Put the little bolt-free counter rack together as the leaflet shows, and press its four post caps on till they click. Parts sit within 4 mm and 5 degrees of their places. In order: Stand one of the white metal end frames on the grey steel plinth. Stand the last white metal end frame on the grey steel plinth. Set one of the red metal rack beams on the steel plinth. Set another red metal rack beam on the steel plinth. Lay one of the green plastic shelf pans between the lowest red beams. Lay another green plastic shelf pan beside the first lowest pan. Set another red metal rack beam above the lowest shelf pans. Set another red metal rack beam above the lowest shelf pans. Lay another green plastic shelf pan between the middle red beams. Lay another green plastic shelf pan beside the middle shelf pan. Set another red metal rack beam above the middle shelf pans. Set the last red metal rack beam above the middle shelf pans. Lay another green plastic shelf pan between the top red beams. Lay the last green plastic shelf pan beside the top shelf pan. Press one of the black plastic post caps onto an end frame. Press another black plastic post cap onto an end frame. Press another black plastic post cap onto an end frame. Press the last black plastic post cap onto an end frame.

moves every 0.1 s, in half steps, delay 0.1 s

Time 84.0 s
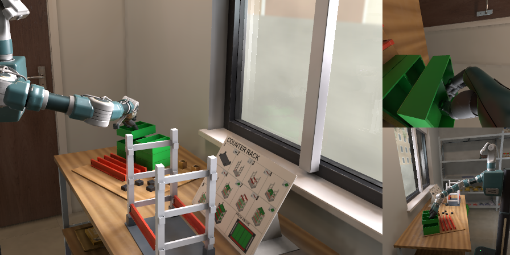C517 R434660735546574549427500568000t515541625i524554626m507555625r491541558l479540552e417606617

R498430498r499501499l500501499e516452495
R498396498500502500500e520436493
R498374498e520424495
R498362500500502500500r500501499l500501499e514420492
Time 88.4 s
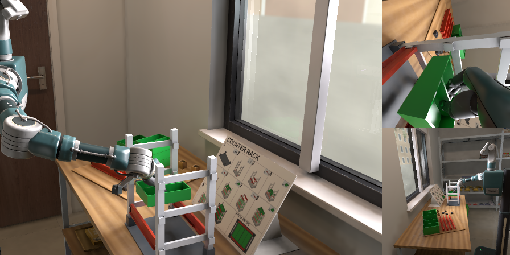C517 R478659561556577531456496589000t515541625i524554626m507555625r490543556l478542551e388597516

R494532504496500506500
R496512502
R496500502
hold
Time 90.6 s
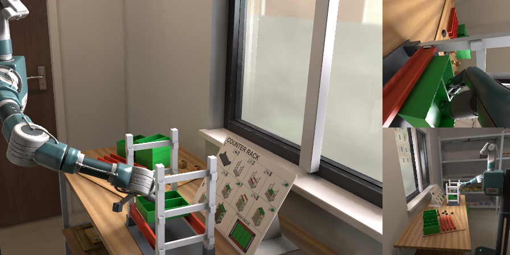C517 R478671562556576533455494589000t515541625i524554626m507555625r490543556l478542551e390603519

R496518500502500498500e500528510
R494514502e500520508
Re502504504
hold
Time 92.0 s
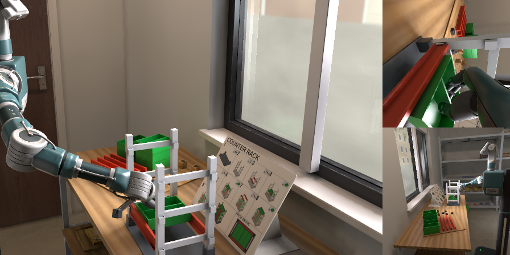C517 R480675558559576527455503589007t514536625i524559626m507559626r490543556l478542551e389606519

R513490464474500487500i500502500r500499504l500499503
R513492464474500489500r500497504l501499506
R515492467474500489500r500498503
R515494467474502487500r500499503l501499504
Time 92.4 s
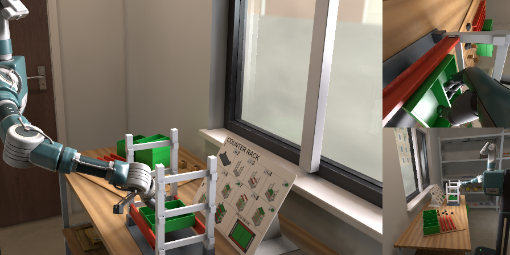C517 R483673550566574513456523587018t515531625i524564626m507563626r490541562l478540555e388603517

R513494464474502487500
R513494464474502487500r500501502
R513496466474500489500i500499499
R511498472478500491500
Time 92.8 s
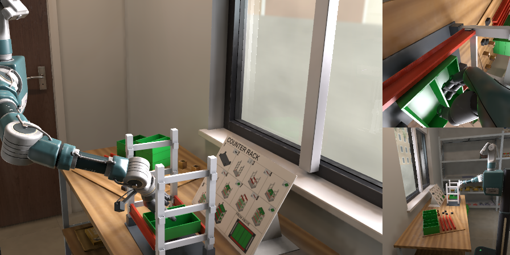C517 R487672542573569500460542581018t515531625i524564626m507563626r490540565l479539559e387601516

R509496478484500491500
R504496488490500494500
R500498496i499497500
Rm499501500
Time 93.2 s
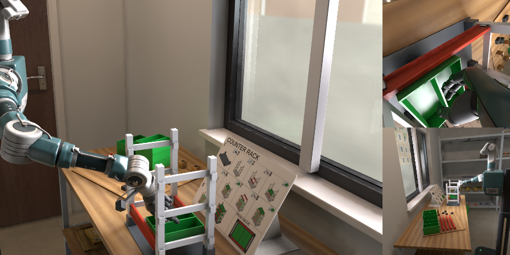C517 R490672537577564492463554576018t515531625i524565626m507562625r490540566l479539559e387600516

Ri499496499m499502500
Ri500495499
hold
R496500502i500495498m500503500
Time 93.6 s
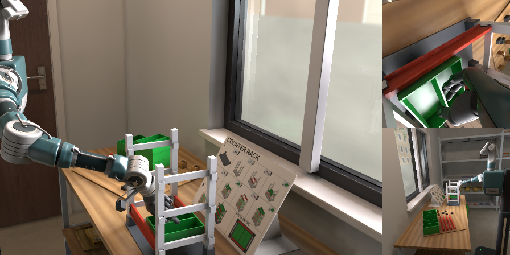C517 R490672537577564492463554575017t515531625i524565626m506561625r490540566l479539559e387600516

Ri499494498
hold
Rm501504501
Ri500494499m501505502
hold
R496490506i499493498m501505501
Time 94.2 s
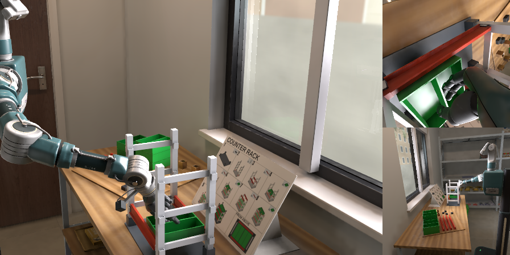C517 R490672537577564492463554576017t515531625i524564626m506562625r490540566l479539559e387600516

R492474512i499493498
R489446518
R487422524500500500500i500497499m500501500
R487404538502498500500i500503501m499498500e492466488
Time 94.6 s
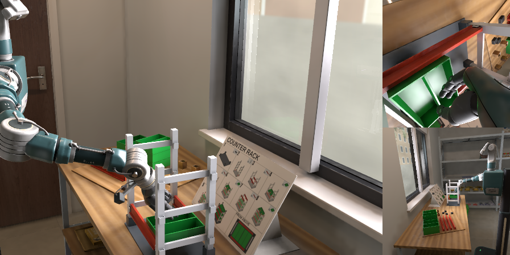C517 R489665539577564492463554575016t515531625i523558624m507566626r490540566l479539559e386597514

R484394553504496502500i500505502m499497500e494464490
R484386563506496502500
R482384567508496502500
R482382569508496502500
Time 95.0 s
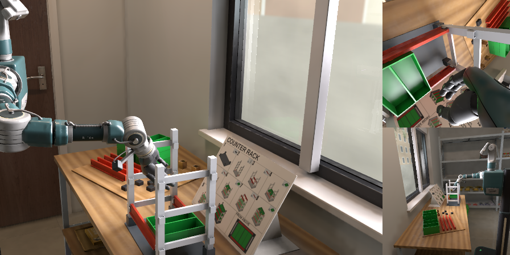C517 R485640551576565496460551577017t515531625i523562626m506563626r490540566l479539559e384589511

R480384569506496502500
R480386571506494502500
R479388575508494502500
R477398585508494502500
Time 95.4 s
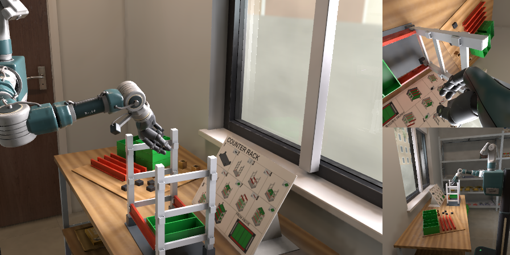C517 R481616566575566502457546577017t515531625i523562626m506563626r490540566l479539559e387586513

R473414599508494504500e535484521
R468440611510494504500
R466468621510492504500
R466500625510492504500
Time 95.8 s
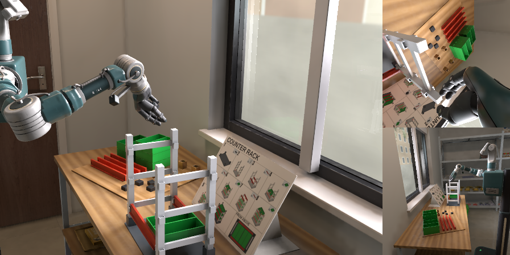C517 R476603585573568509453541578017t515531625i523562626m506563626r490540566l479539559e393584517

R466526625510492502500
R466544623510492502500e533520531
R464552619510492504500e531522531
R466554619510494504500
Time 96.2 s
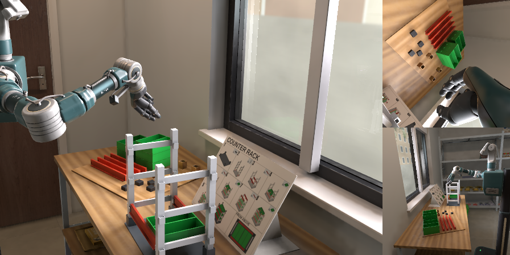C517 R469609611571569517448535578017t515531625i523562626m506563626r490540566l479539559e401587524

R466556619510494502500
R466556619510492502500
R464556617510492502500
R466554617510492504500e536536563
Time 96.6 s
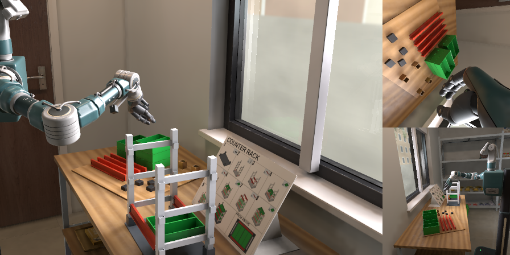C517 R462621636568569525443528577017t515531625i523562626m506563626r490540566l479539559e409593534

R466556617510492504500e534536567
R466556617510494502500e529540573
R466556619510494502500e525544577
R466554619510492502500
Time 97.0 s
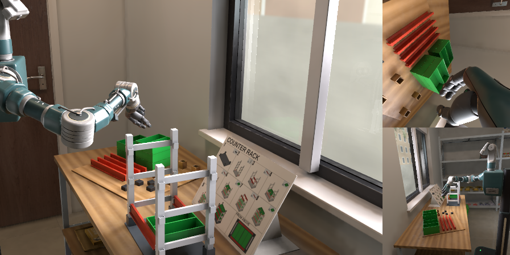C517 R455633661564569533439521576017t515531625i523562626m506563626r490540566l479539559e417601549

R466556617510492502500
R466556617510494502500
R466556617510494504500
R468558617510492502500
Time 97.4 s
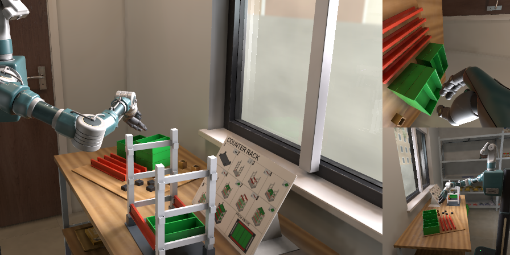C517 R447646689560568542434513574017t515531625i523562626m506563626r490540566l479539559e420613573

R468556617510492502500
R468556617510494502500
R468556617510494502500
R468556615510494502500
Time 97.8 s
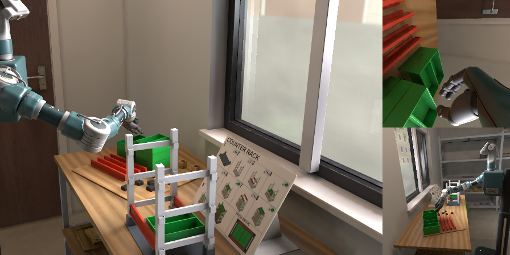C517 R441656710556567549430507571017t515531625i523562626m506563626r490540566l479539559e418619588

R468554609510494502500e470518603
R473546593508494502500e477500589
R482532567506496500500e486488568
R491518538504498500500e491490540
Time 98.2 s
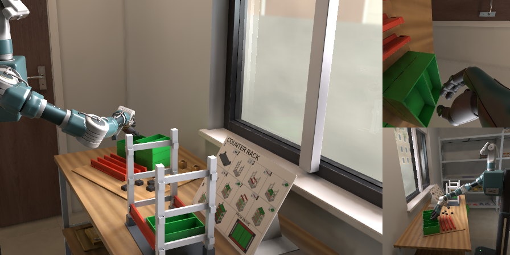C517 R434667733552565555427501568017t515531625i523562626m506563626r490540566l479539559e412622612

hold
R500500500
hold
hold
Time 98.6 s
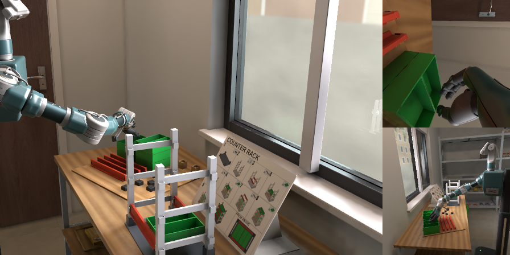C517 R434668735552564556427500568017t515531625i523562626m506563626r490540566l479539559e411621614

hold
hold
R500498498
hold
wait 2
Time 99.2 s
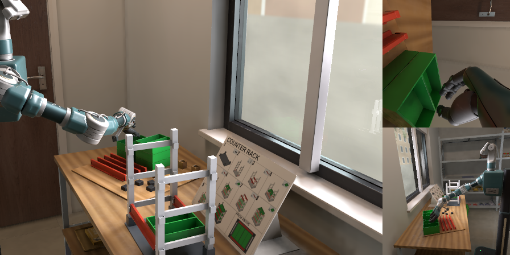C517 R434668735552564556427500568017t515531625i523562626m506563626r490540566l479539559e411621614

R496512498
R496528498
R496540498
R496540500
R498536500
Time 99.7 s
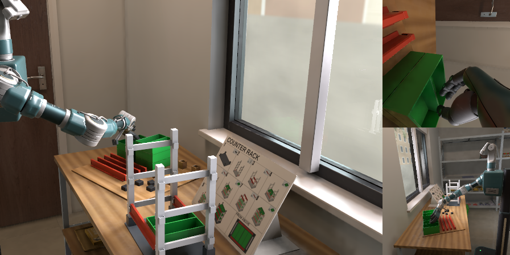C517 R434674735552564556427500568017t515531625i523562626m506563626r490540566l479539559e408625615

R498530500
R498516498
R496504500
hold
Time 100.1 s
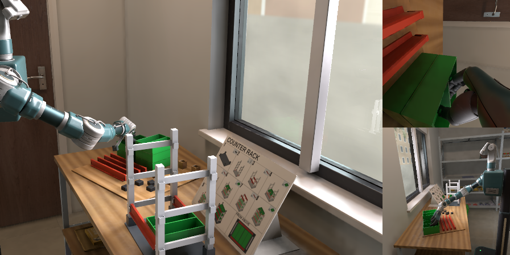C517 R434679735552564556427500568017t515531625i523562626m506563626r490540566l479539559e406627616

Rt500504500i500496500m500496500
Rt500506500i500494500m500494500
Rt500506500i500493500m500494500
Rt500506499i500493499m500494499
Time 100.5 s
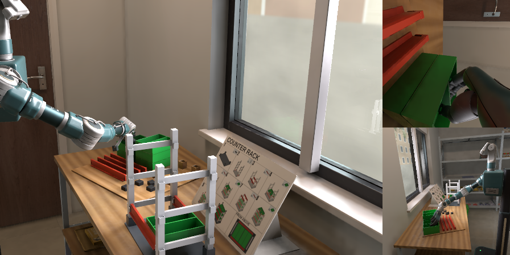C517 R434679735552564556427500568009t515535625i523558626m506559626r490540566l479539559e406627616

Rt500506499i500493499m500494499
Rt500505500i500498500m500494500
Rt500504499i500498499m500499499
R498500498t501511496i499495498m500497498r500500498l500500498
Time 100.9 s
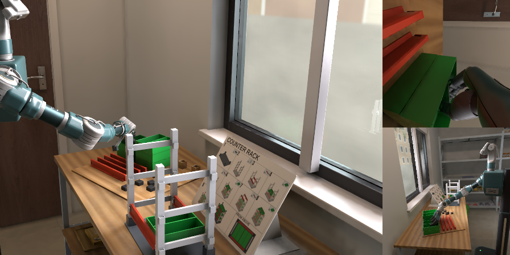C517 R434679735552564556427500568001t515538625i524554626m506554626r490540566l479539559e406627616

Rt502516493i498492497m499495496r500500497
Rm499494496l501500497
R498496500t501516494i498490496m499492496r500500497
R498480500r500500497l501501497
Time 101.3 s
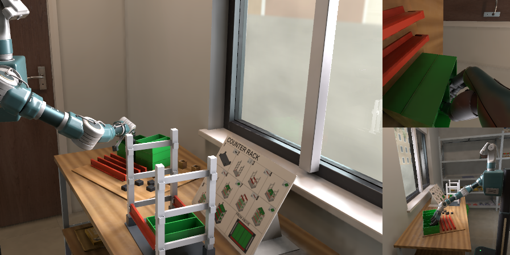C517 R434679735552564556427500568000t515540624i524554626m506554625r490540563l479539557e406627616

R498462500m500493497r500500497
R498456500t502516494i497492497r500500497l500500498e520476491
R496460498r500500497l500500498e518478493
R498474498e510486496
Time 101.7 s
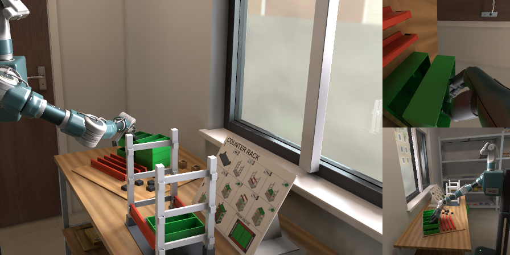C517 R434672735552564556427500568000t515539624i524553626m506554625r491540560l479540554e409624615

Re504494500
Rr499501498l500501499
R496498500
hold
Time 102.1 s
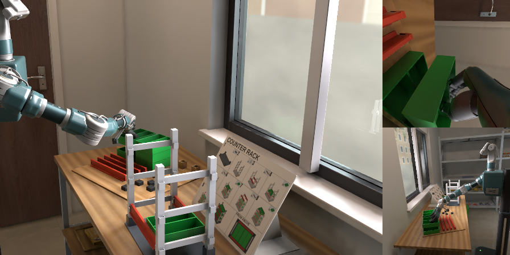C517 R434670735552564556427500568000t515539624i523553626m506554625r490541557l479540552e411622614

Ri499491496r500502499l500501499
R498494500
R498476500
R498450500
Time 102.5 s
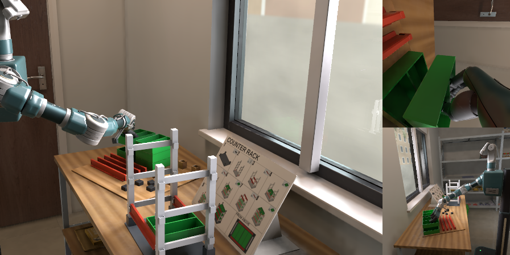C517 R434670735552565556427500568000t515539624i524553625m506554625r490542556l478542551e411622614

R498414498
R498386498500502500500e542422489
R498368500500504500500e542408491
R498364500e532414495
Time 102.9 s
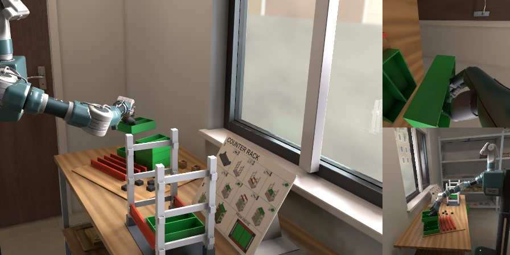C517 R434647735553564555428500569000t515539624i525553625m506554625r490542556l478542551e419608612

R496364500500502500500e520434499
R498364498500502500500
R498364496500502500500
R502364490500502500500
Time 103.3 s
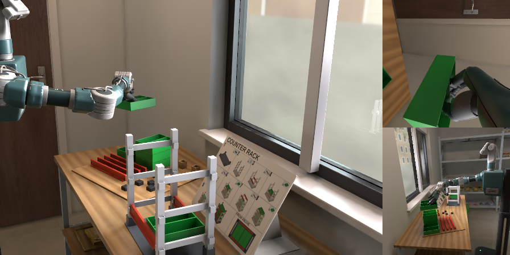C517 R434623734554565554429500570000t515539624i525553625m506554625r490542556l478542551e422597611

R507370472500504500500
R516380451500504500500e515436467
R525400423502506500500e520452435
R534426399502506502500e517472413
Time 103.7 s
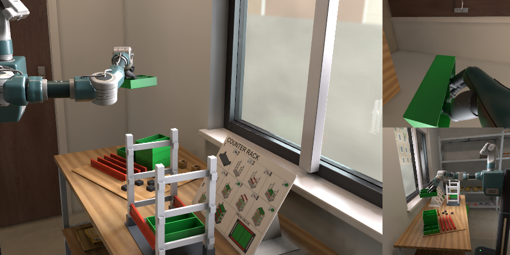C517 R437597727555565553430501572000t515539624i525553625m506554625r490542556l478542551e425583608

R540456381500506502500e516492398
R542480375500506500500e508506390
R542494373500506500500e500516388
R542498373e492518388
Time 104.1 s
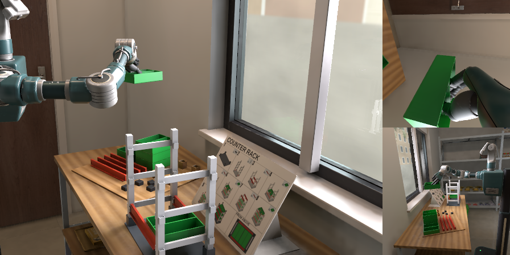C517 R446589703557564551434499575000t515539624i525553625m506554625r490542556l478542551e428580587

R542504373498504502500
R542504373498506500500
R542502375500506500500
R542504375500506500500
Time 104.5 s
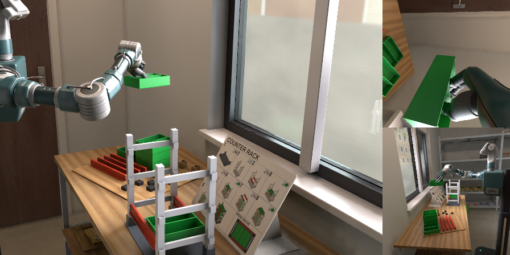C517 R456588676559565549437499577000t515539624i525553625m506554625r490542556l478542551e425583565

R542504373500506502500e463516413
R542504373498506502500e459510417
R542502373498506502500e459510427
R542500375500506500500e458510435
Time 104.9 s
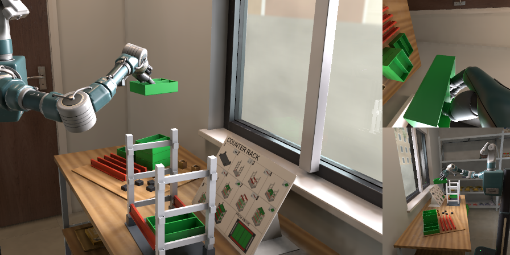C517 R466589646560565546440498580000t515539624i525553625m506554625r490542556l478542551e415587542

R544502375500506500500e458504439
R542500375500506500500t503516494i497491496m500492496
R542498375498506500500
R540498375498506500500
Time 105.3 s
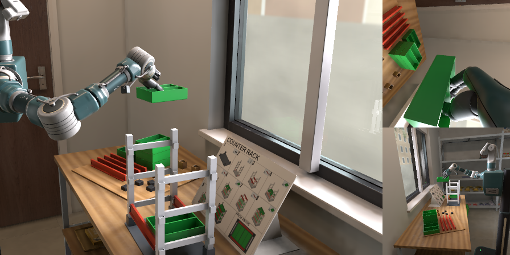C517 R476589619562565544444498582000t516539624i524553625m507554625r490542556l478542551e407588530

R542500375500506502500e473498471
R542502375500506502500e479494477
R540504377500506500500e483490481
R536510377500506500500
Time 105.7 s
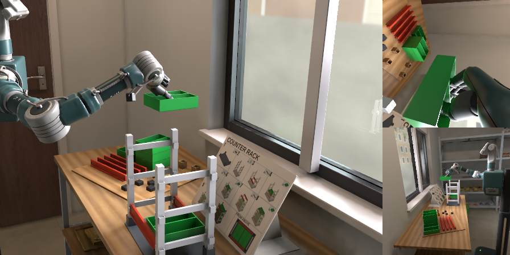C517 R485590596563566542446497584000t516539624i524553625m507554625r490542556l478542551e403588526

R528530381498506500500
R520556391498506500500
R505586412500506500500
R490606434500506500500
